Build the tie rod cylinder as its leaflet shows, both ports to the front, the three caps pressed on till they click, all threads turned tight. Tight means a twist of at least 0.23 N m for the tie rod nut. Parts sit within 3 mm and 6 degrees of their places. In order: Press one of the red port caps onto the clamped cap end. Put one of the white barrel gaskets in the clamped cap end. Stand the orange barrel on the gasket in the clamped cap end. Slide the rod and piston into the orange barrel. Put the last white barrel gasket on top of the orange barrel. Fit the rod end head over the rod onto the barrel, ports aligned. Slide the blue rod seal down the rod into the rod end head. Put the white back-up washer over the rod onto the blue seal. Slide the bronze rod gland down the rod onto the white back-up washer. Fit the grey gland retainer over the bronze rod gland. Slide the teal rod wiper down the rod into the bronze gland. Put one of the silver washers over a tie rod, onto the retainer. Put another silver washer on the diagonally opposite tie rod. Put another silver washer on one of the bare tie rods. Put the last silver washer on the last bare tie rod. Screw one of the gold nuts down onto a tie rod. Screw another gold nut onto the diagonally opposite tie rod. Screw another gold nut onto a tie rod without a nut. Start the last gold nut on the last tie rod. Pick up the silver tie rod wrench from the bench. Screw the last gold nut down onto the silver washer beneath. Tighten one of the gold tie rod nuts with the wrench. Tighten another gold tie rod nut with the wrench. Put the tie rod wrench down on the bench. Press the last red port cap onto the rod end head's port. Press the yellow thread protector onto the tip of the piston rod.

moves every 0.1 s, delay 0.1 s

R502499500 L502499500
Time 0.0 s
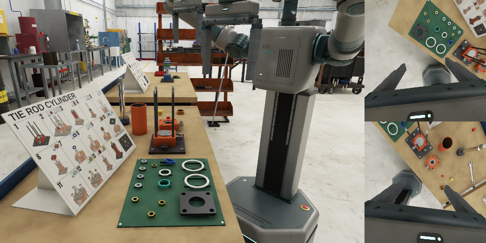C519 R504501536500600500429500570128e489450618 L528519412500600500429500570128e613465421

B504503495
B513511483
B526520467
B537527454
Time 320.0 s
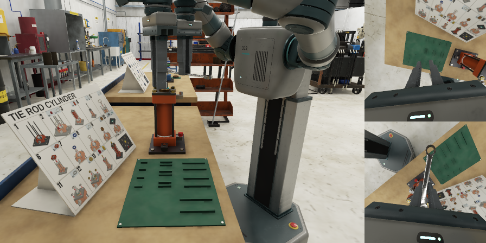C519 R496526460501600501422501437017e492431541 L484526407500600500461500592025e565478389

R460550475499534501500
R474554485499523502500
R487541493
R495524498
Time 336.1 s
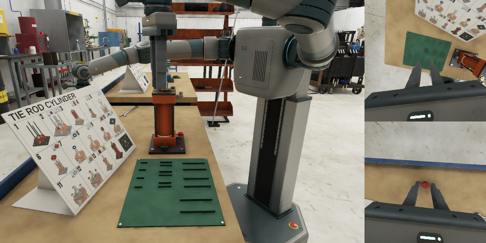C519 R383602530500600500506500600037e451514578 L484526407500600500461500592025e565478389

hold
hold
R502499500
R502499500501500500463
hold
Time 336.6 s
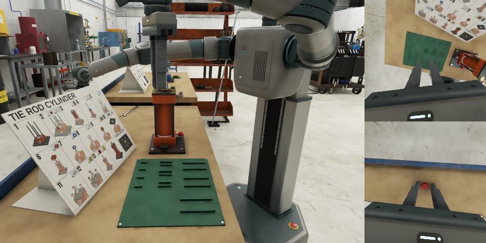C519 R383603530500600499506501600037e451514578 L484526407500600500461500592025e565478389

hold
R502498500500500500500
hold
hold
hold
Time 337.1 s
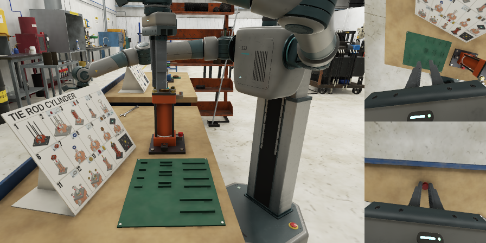C519 R383603530500600500506500600020e451514578 L484526407500600500461500592025e565478389

hold
R502498499e500499492
hold
hold
hold
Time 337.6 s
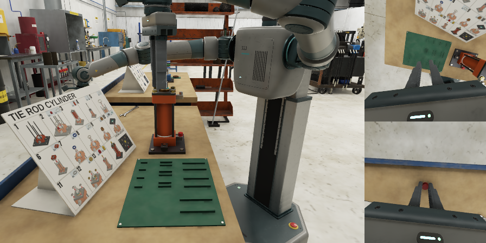C519 R383603530500600500506500600020e451513577 L484526407500600500461500592025e565478389

R502498500
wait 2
R506481499
R512464497
R527448491
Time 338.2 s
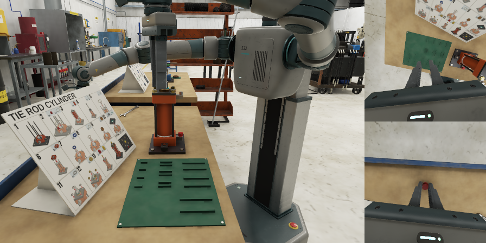C519 R384599530500600500506500600020e451510579 L484526407500600500461500592025e565478389

R543443486500499500500
R556443481
R563445478500498499500
R566446477
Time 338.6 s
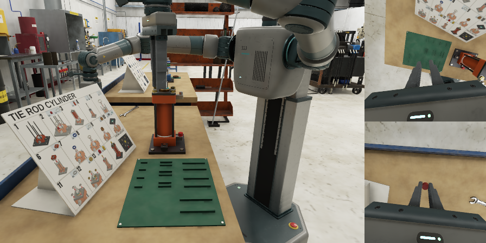C519 R398582524499600500505500600020e452498590 L484526407500600500461500592025e565478389

R567446476e506465512
R568446476500498499500
R568446476
R568447477
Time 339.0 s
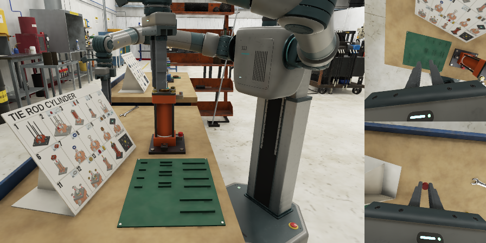C519 R419566517498600500503500600020e454487595 L484526407500600500461500592025e565478389

R568447477500499498500
R568447476
R567447476500498499500e506469485
R568447476e508465482
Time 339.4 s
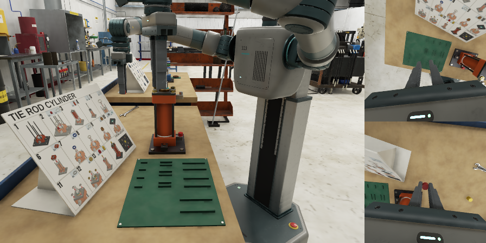C519 R439549509499600499502501600020e456478593 L484526407500600500461500592025e565478389

R568447476501498499500
R569448476
R569449475500498499500
R571455474e512466468
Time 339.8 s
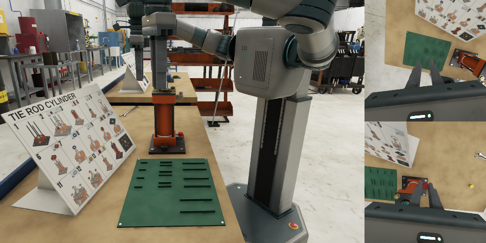C519 R460533502499600500500500600020e459466587 L484526407500600500461500592025e565478389

R574462473500498499500e514466464
R576477473e513471460
R576493473e512478457
R566515477500499499500e506491458
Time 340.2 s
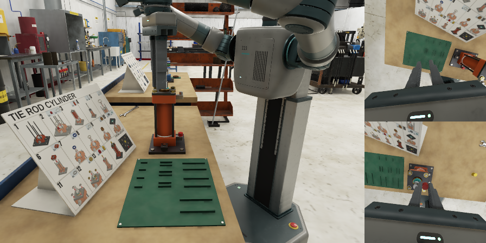C519 R483524493499600500498500600020e464456576 L484526407500600500461500592025e565478389

R553534481500499499500e501504461
R537547487e495515468
R524550492e492521475
R514537497499499499500e493518485
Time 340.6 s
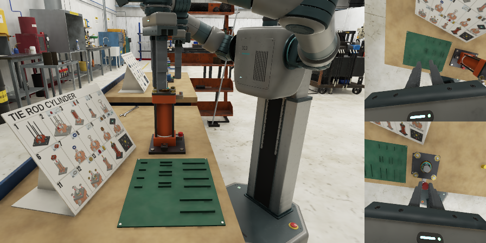C519 R497536488499600500498500600020e464457565 L484526407500600500461500592025e565478389

hold
R504508501
hold
hold
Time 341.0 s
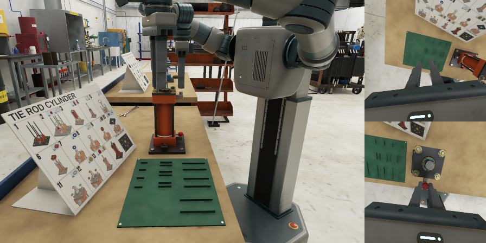C519 R498542488500600500497500600020e463460563 L484526407500600500461500592025e565478389

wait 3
R500500501
hold
R499500501
hold
hold
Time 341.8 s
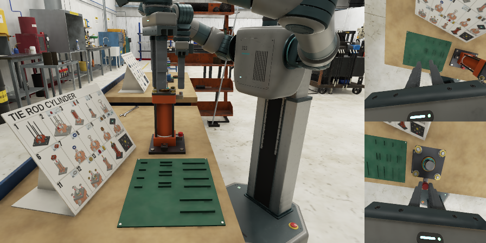C519 R498542487500600500497500600020e463460563 L484526407500600500461500592025e565478389

hold
hold
R501503501
R502507501
R502513501
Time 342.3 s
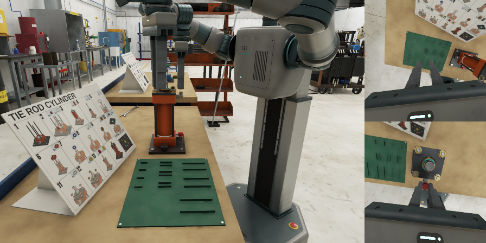C519 R498543488500600500497500600020e462461563 L484526407500600500461500592025e565478389

R501516501
R501517501
R501515501
R501510501
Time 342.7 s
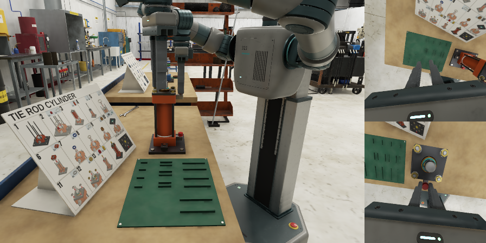C519 R498548487500600500497500600020e461463562 L484526407500600500461500592025e565478389

R501506501
R501501501
R501497501
R501496501
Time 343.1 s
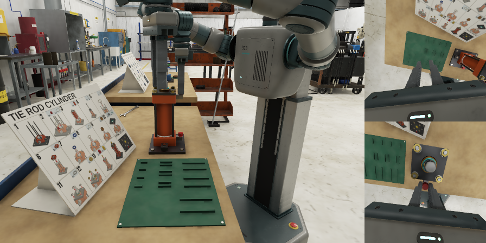C519 R498548487500600500497500600020e461464562 L484526407500600500461500592025e565478389

R501495501
hold
hold
hold
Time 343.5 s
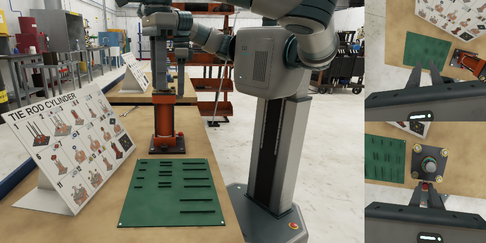C519 R498548487500600500497500600020e461464562 L484526407500600500461500592025e565478389

R501497501500500500510
R501496501500500500509
R500483503e504491504
R499470507500500500514
